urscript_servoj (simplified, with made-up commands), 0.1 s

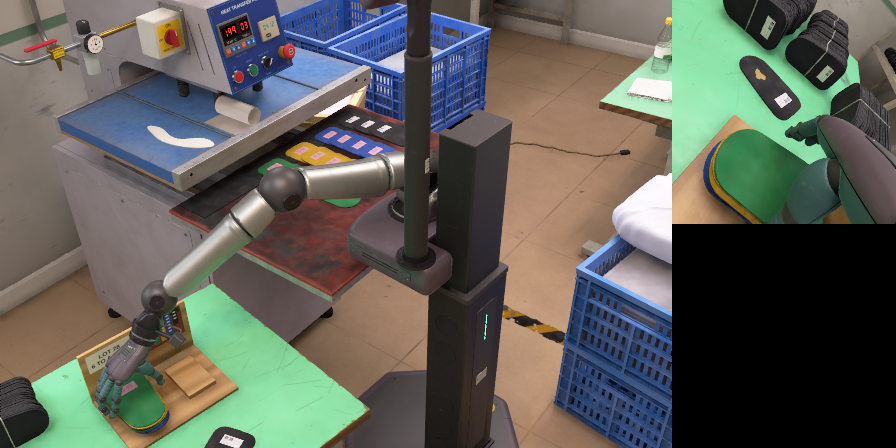R joints -73 78 -7 43 37 25 -43, 266 725 61, 0 2 -100, 5 100 2, 96, tips 15 -18 120, 21 107 123, 4 112 122, -13 113 119, -28 110 98. Torso joints 722. Base. Camera -865 1188 1296, 58 -57 -58, -72 -69 -5
servoj([-1.2718, 1.3634, -0.1154, 0.7573, 0.6418, 0.4402, -0.7429])
rq_move(0)
set_thumb([0.015, -0.018, 0.120])
set_index([0.021, 0.107, 0.123])
set_middle([0.004, 0.112, 0.122])
set_ring([-0.013, 0.113, 0.119])
set_little([-0.028, 0.110, 0.098])
set_torso([0.722])
set_base([0.000, 0.000, 0.0000])

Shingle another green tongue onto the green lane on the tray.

servoj([-1.2652, 1.3873, -0.0946, 0.7486, 0.6456, 0.4047, -0.7648])
set_index([0.021, 0.111, 0.121])
set_ring([-0.013, 0.113, 0.118])
set_little([-0.028, 0.110, 0.099])
